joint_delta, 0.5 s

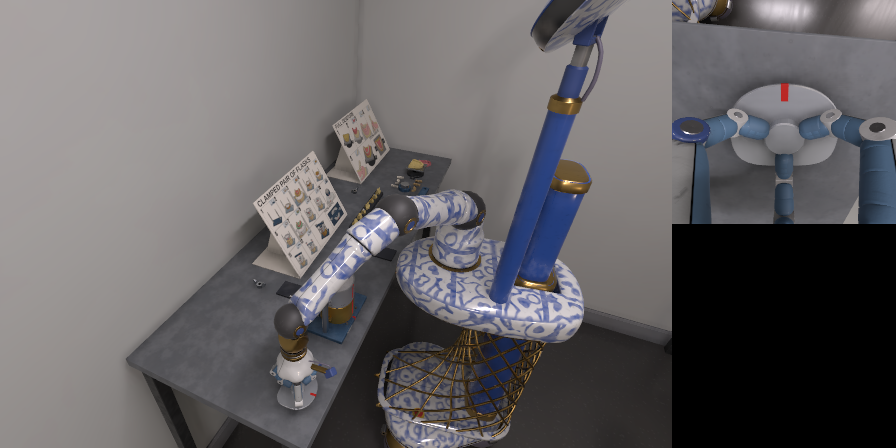R joints -57 63 -6 63 7 55 -4, 410 489 8, 0 1 -100, 58 81 0, 30, tips 0 -23 131, 20 12 132, -19 11 131. Torso joints 584. Base. Camera 177 995 902, 21 -79 -58, -97 -26 0

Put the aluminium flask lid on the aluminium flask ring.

R499473499510498515501485t500509495i488492492m512493492 B500500500
